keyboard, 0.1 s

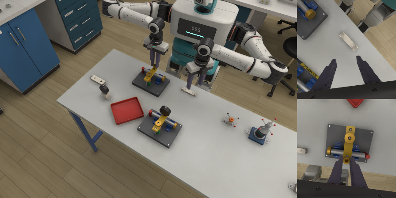R 39 821 828, -1 100 0, -84 -1 54, 20. L 250 824 679, 0 100 0, 92 0 38, 60. Base. Camera 959, 0 82 58, 100 0 0

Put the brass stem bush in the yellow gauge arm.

R> f1 s1 x20
